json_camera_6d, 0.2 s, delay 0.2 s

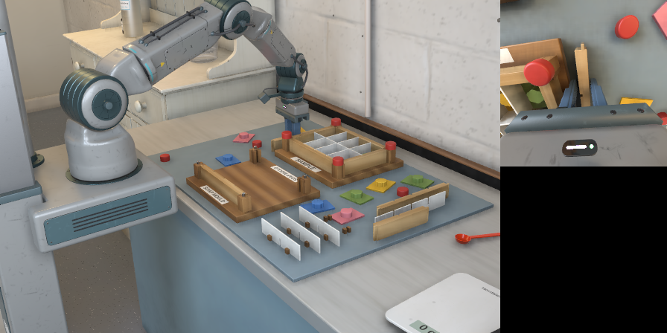R 124 -77 1971, 5 92 39, -46 -33 82, 24. Base. Camera 742, -5 -92 -39
{"arm": {"position": [0.124, -0.077, 1.971], "rotation": [-0.885, 0.225, -0.407, -0.463, -0.327, 0.824], "gripper": 0.024}, "base": [0.000, 0.000, 0.000]}

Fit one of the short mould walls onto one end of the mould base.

{"arm": {"position": [0.125, -0.075, 1.972], "rotation": [-0.884, 0.229, -0.407, -0.463, -0.327, 0.823], "gripper": 0.009}, "base": [0.000, 0.000, 0.000]}
